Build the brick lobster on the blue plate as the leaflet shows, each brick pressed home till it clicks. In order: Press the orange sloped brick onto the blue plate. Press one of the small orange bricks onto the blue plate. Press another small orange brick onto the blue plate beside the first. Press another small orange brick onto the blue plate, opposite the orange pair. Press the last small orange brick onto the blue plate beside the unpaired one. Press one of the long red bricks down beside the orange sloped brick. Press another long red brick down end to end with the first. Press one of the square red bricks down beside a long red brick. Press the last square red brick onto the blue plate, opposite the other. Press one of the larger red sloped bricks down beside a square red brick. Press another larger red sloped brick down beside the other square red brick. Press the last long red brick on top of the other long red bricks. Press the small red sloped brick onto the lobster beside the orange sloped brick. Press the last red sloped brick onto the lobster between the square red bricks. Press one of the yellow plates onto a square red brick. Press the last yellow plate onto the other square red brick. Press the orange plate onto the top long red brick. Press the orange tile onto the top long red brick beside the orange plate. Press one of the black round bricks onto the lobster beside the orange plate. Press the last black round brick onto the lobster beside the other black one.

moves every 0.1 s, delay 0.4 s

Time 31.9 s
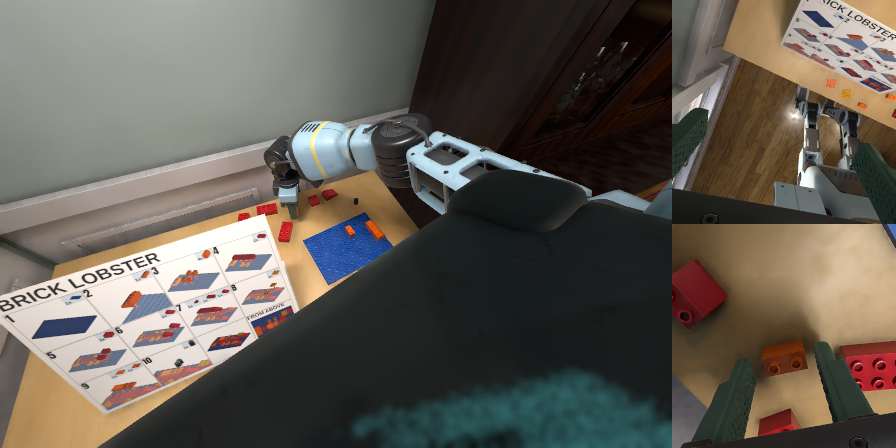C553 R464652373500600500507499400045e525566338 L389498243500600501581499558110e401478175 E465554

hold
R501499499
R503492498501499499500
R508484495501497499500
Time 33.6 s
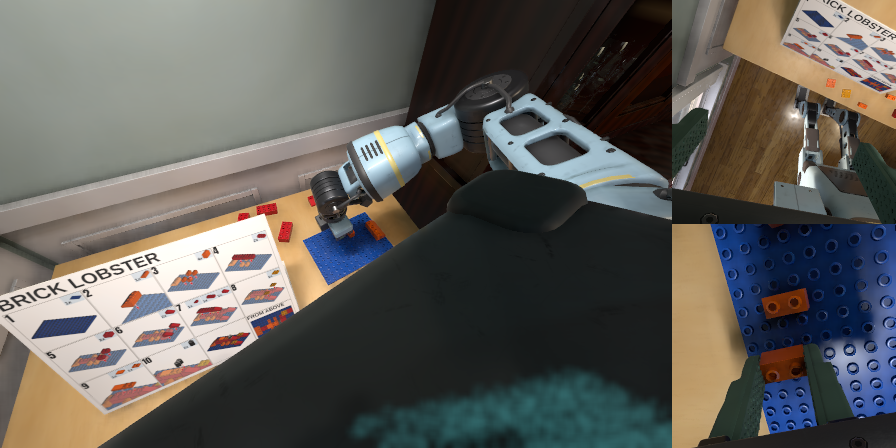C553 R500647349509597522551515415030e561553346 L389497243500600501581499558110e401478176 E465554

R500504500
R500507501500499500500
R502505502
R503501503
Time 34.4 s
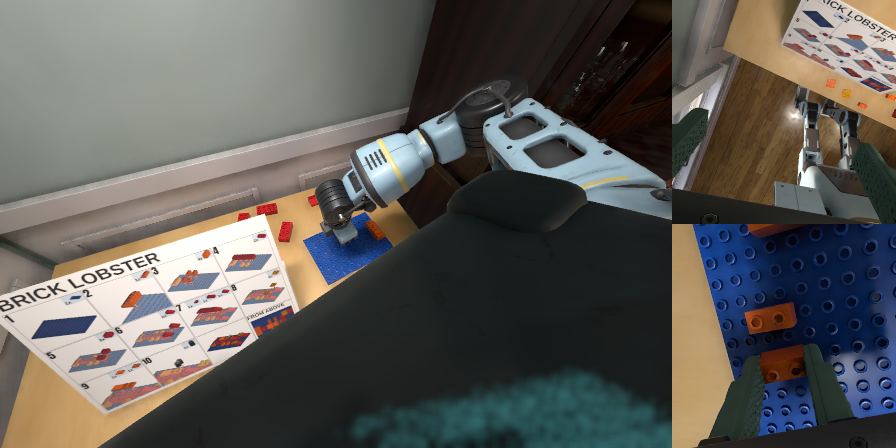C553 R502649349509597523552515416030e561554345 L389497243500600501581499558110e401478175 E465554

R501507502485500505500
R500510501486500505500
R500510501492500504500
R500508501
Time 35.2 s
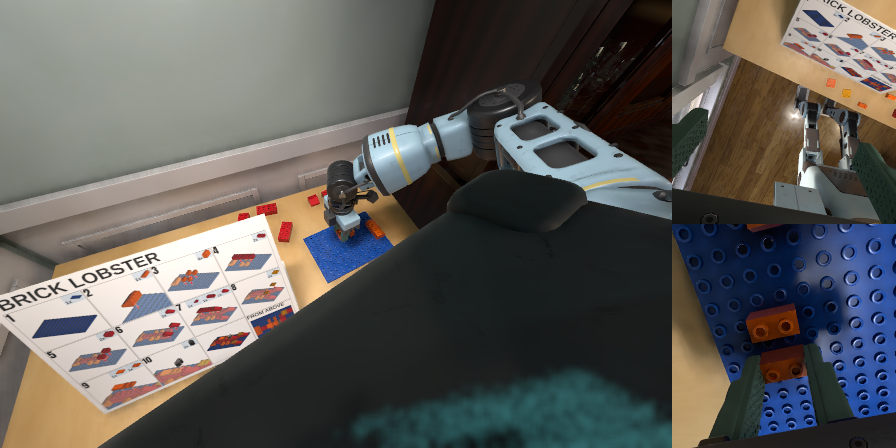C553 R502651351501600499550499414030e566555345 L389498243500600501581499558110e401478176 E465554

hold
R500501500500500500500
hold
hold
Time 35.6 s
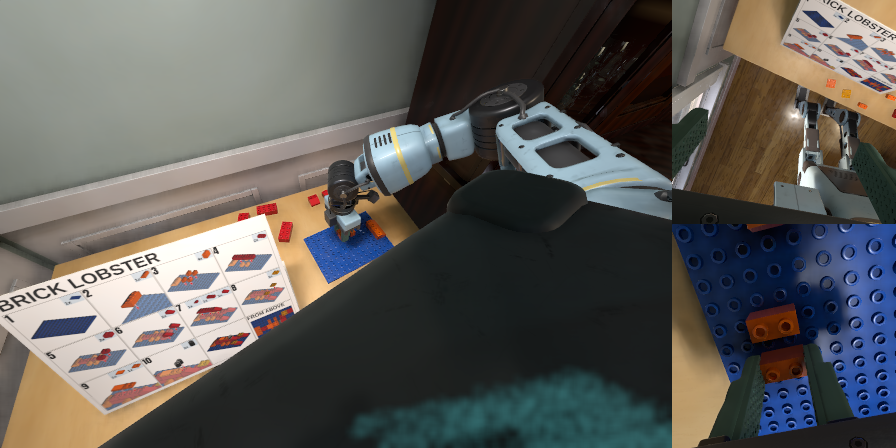C553 R502651350501600500550499414030e567555345 L389497243500600501581499558110e401478175 E465554

R500501500500500500512
hold
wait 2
R500498500
R500490500
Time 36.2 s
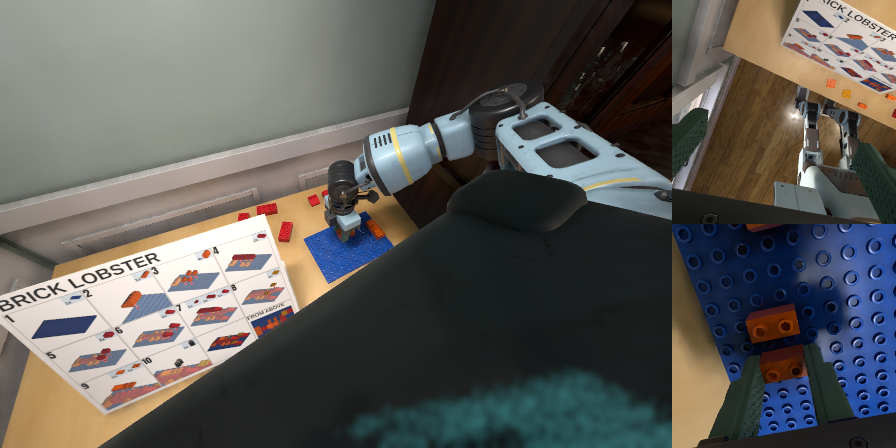C553 R502651350501600500550499413037e567555345 L389497243500600501581499558110e401478176 E465554

R500479498500499500511e505487501
R500469488500493500500e508481501
R500465474500486500500
R500478457500479500500
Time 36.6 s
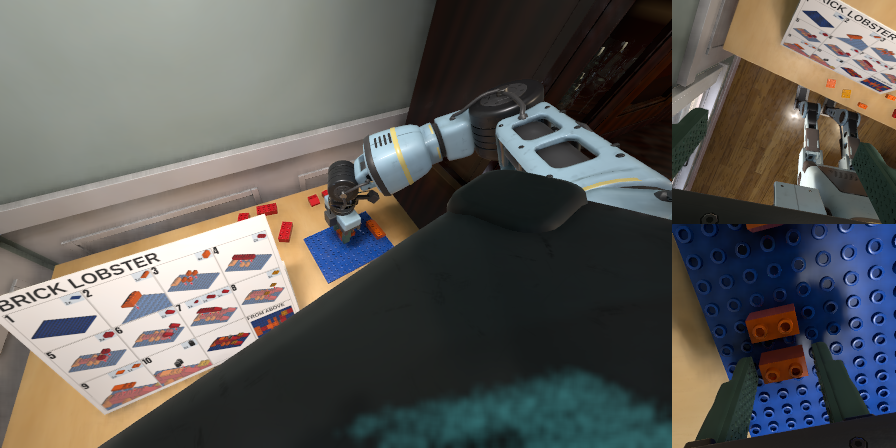C553 R502649350501600500550499413042e567554345 L389497243500600501581499558110e401478175 E465554

R500494445500472500500
R500503438500469499500
R499505437500468499500e478504503
R496506437499468500500e470506503
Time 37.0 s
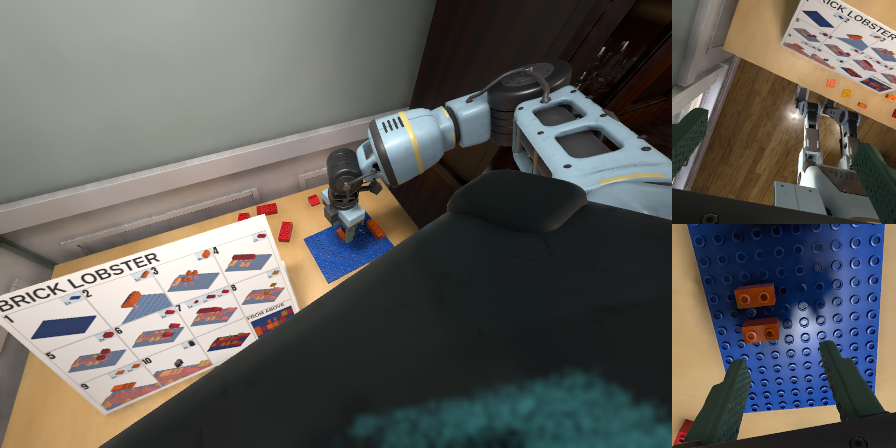C553 R502637343500600500562500422053e570548345 L389497243500600501581499558110e401478176 E465554

R493505438499469500500e461510502
R487506439499469500500e449513499
R479506441499468500500
R471506446500469500500
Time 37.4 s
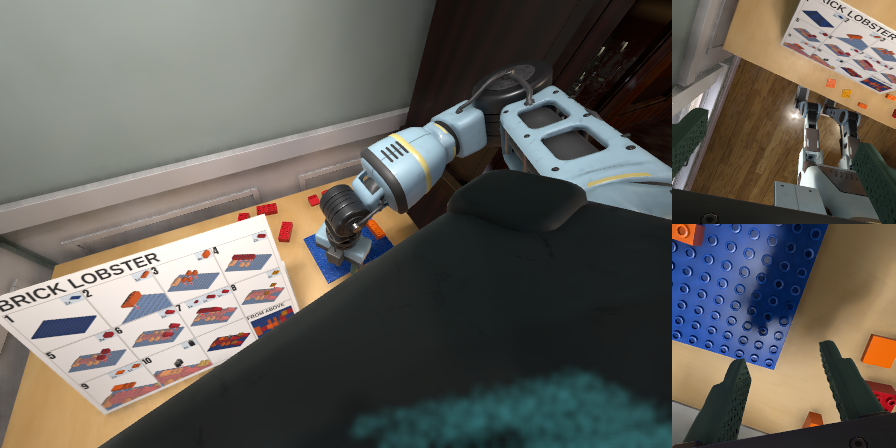C553 R502638316501600500591499458053e565549345 L389497243500600501581499558110e401478176 E465554

R466507448500469500500
R463506450499472500500
R465506455499476500500e441508472
R475508467500485500500
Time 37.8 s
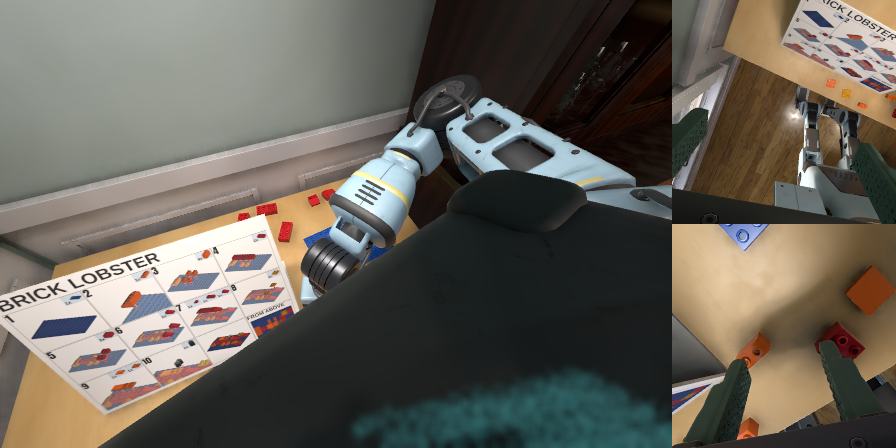C553 R495641290501600500600499505053e544554345 L389497243500600501581499558110e401478175 E465554

R485510481500494500500
R494508493
hold
hold
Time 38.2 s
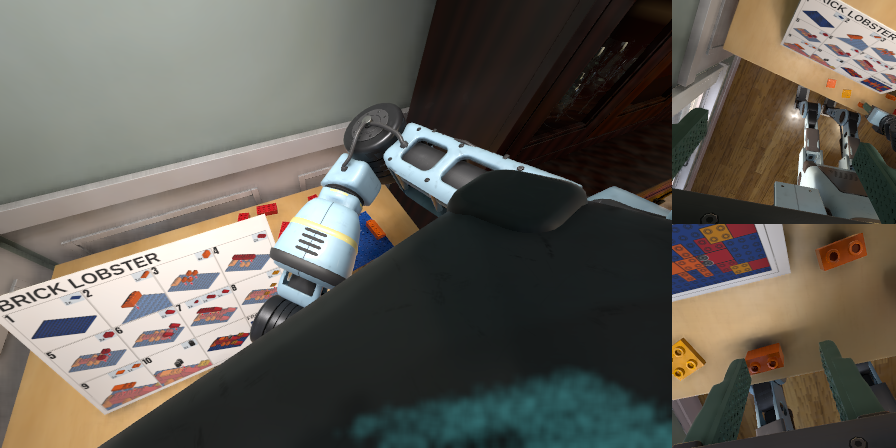C553 R480643270501600500590499543053e515559335 L389498243500600501581499558110e401478176 E465554

hold
R501505501500500500492
R502511501
R501514501
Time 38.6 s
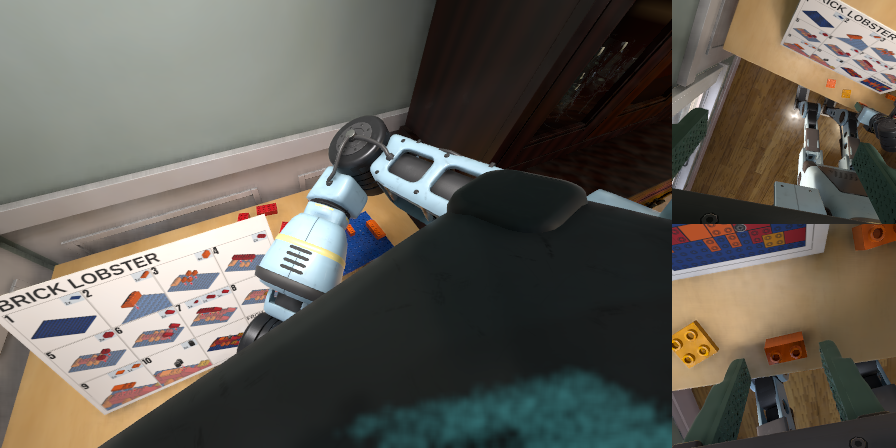C553 R477646267501600500589499545053e509562330 L389497243500600501581499558110e401478175 E465554

R500513501
R500508500
R500503500500500500460
R500500500500500500460
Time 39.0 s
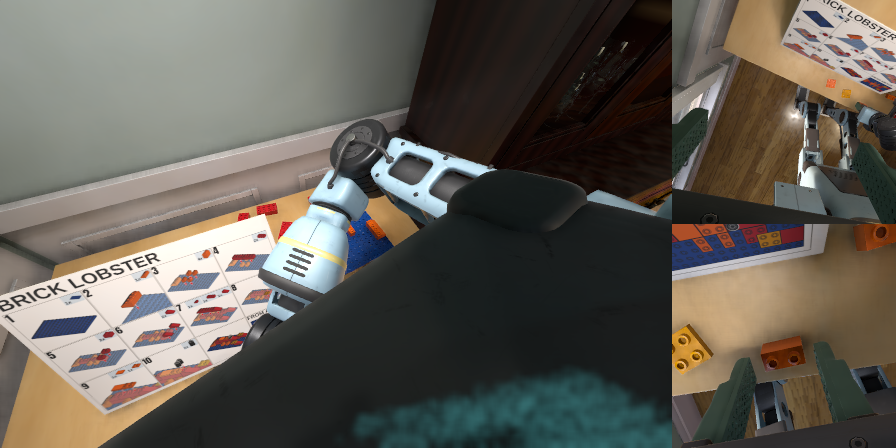C553 R478649267501600500589499545045e510563330 L389497243500600501581499558110e401478175 E465554

R500500500500500500469
hold
R500498500
R501490502
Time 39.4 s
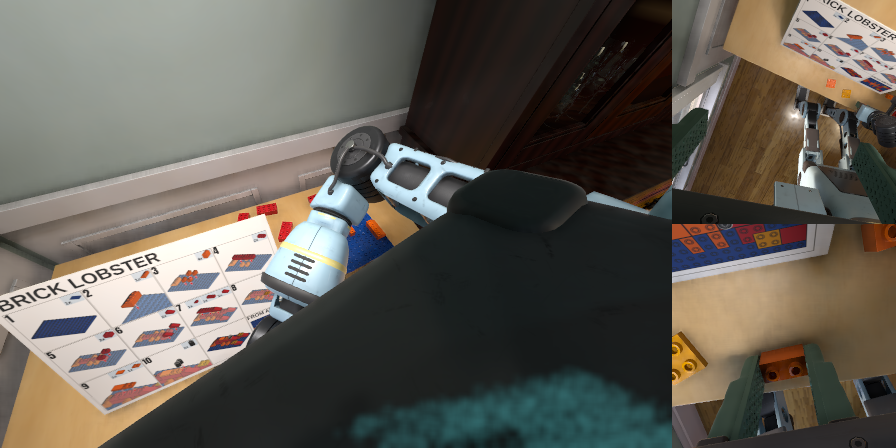C553 R478652267501600500589499545030e510566330 L389497243500600501581499558110e401478175 E465554

R504481506
R515480521
R527484537
R534492547499501500500e552477528
R535498549500504499500e556480524
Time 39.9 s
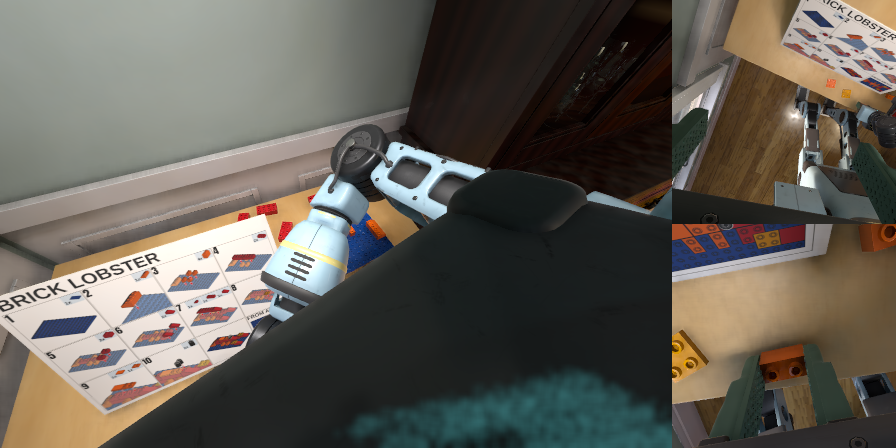C553 R478650267501600500589499545030e510565330 L389497243500600501581499558110e401478176 E465554

R530500544499515498500e553487516
R524500538498526496500
R519500534497531496500
R517500534497532496500
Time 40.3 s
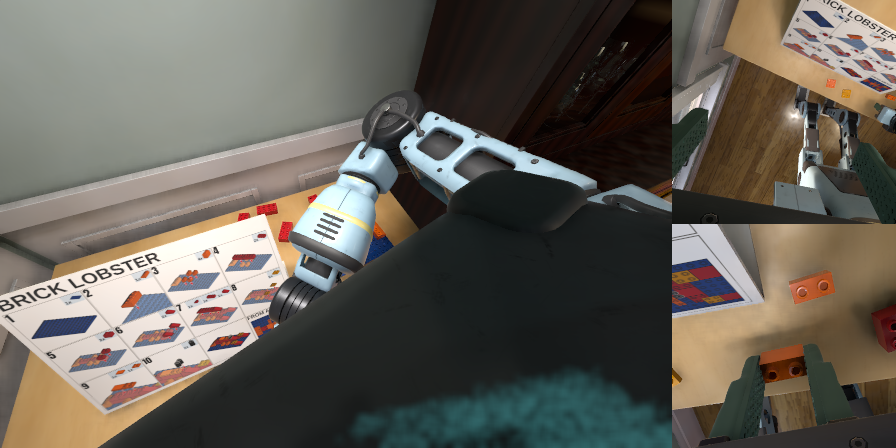C553 R488643281501600499589500545030e526555340 L389497243500600501581499558110e401478175 E465554

R515500534497532496500
R513500534496532497500
R511500534495532498500e534495498
R510500535495532499500e530494497
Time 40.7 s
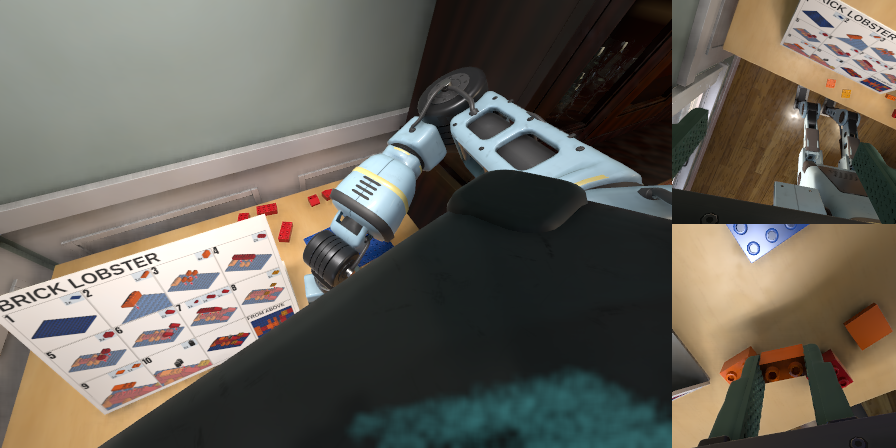C553 R499643299505600495599496513030e548551346 L389497243500600501581499558110e401478175 E465554

R509500535496532499500e528497496
R508500535495532499500
R507499536495531500500
R508501535496529501500
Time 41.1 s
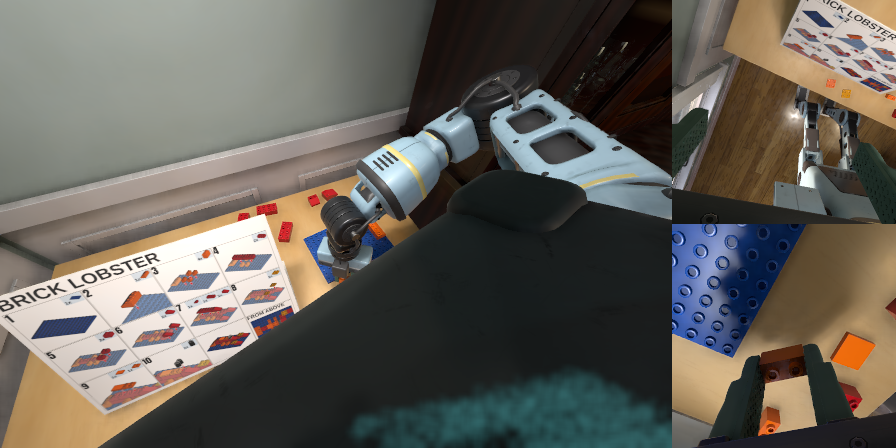C553 R505643315504599486591490460030e567549345 L389497243500600501581499558110e401478175 E465554

R506509527497520501500
R503515517499510501500
R501510508500504500500
R500503502
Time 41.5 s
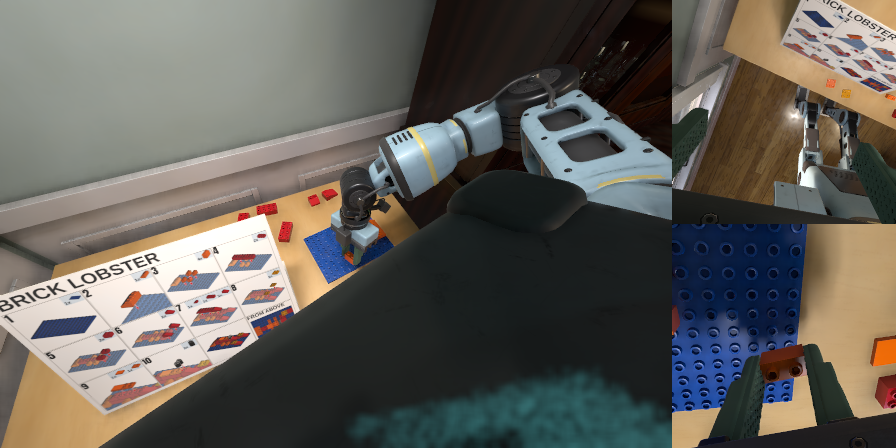C553 R509643331496598478562485423030e578550343 L389497243500600501581499558110e401478175 E465554

hold
hold
R500504500
R499508499
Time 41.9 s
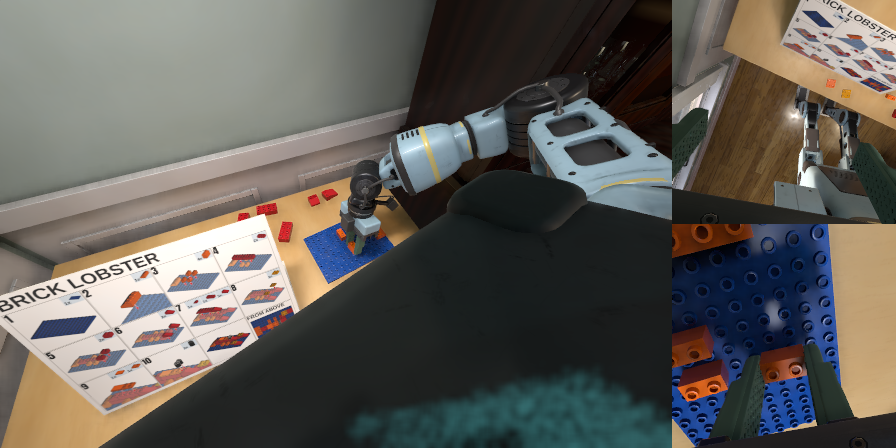C553 R510647337492597477550484415030e579552342 L389497243500600501581499558110e401478175 E465554

R498506498
R497501497
R498500497
R501500496
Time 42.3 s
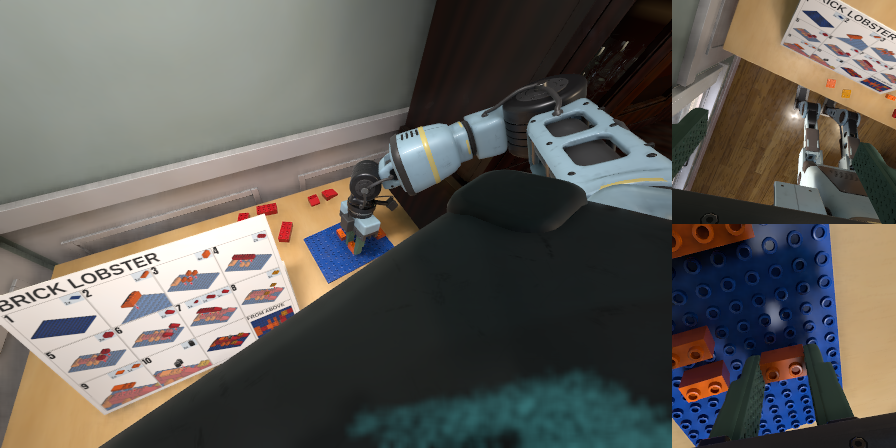C553 R510648337493597477550484415030e578552342 L389497243500600501581499558110e401478175 E465554

R502502496506500498500
R501504497512500495500e490495503
R499507498515500494500e484497504
R499510499514500495500e483501504
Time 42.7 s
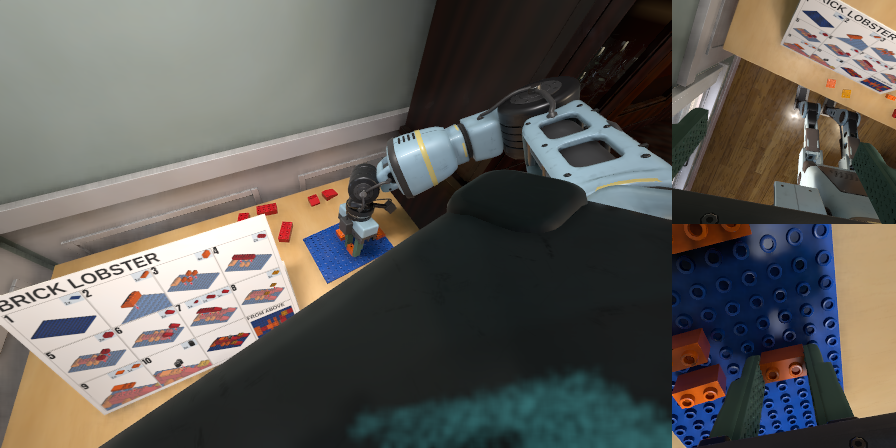C553 R509649336493597477550484415030e577553342 L389497243500600501581499558110e401478175 E465554

R500510499508500497500
R500508500502500499500
R500505500
R500502500
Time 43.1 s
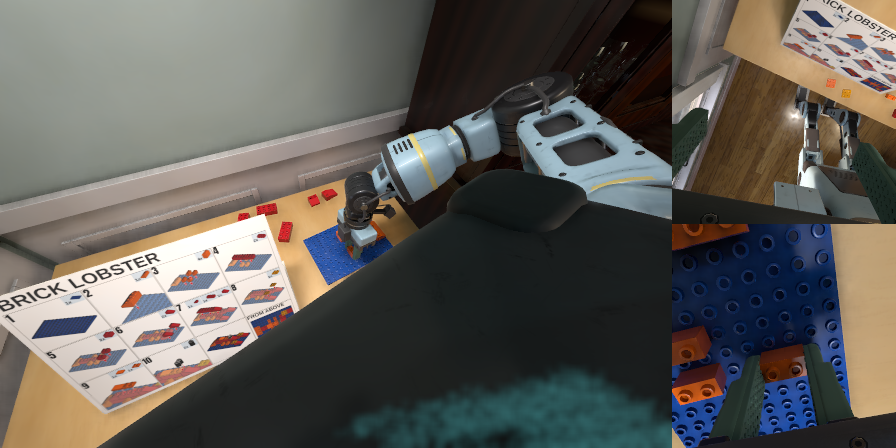C553 R509651336498600492550494413030e574552344 L389498243500600501581499558110e401478176 E465554

hold
R500501500
hold
hold
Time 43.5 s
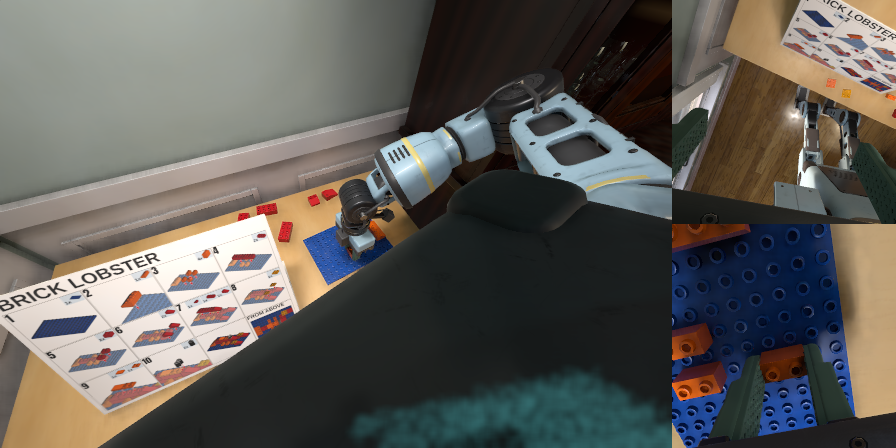C553 R509650335501600499550499413030e572551344 L389498243500600501581499558110e401478176 E465554

R500501500500500500512
hold
hold
hold
R500495500
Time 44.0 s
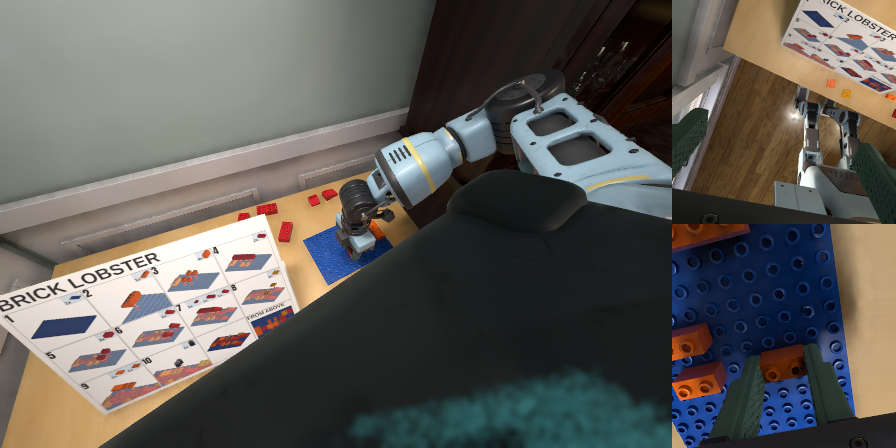C553 R509650335501600500550499413031e572551344 L389497243500600501581499558110e401478175 E465554

R501485500
R498474494500500500495
R493466483
R487471468
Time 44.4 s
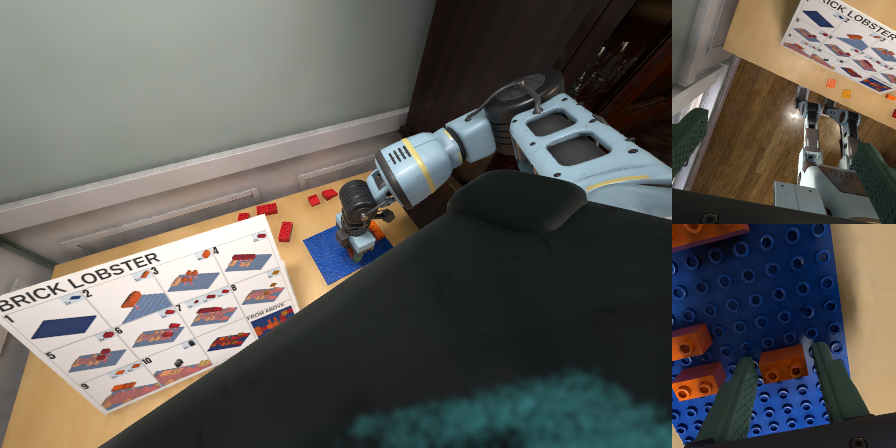C553 R509651335501600499550499413042e572551344 L389497243500600501581499558110e401478175 E465554

R481487454e472498505
R477500445e458507506
R475505441e450514504
R475508443e447520500
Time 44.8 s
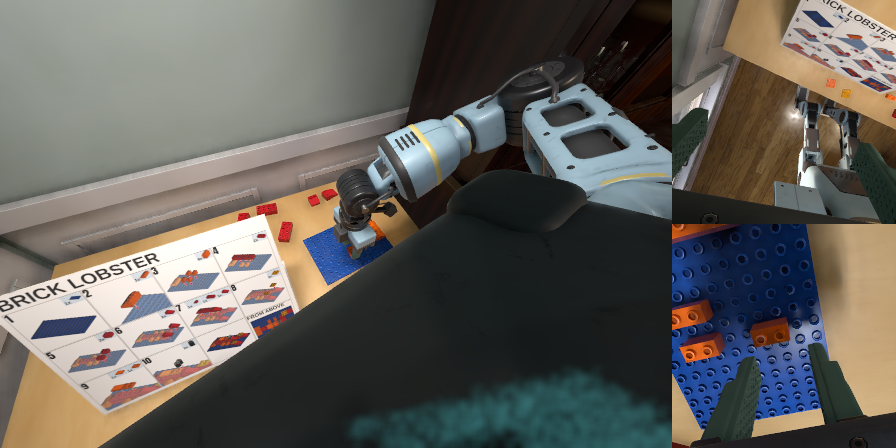C553 R507639330500600500549500413037e574547344 L389497243500600501581499558110e401478175 E465554

R474510448e446522495
R478515459e455522493
R485518478
R493515493
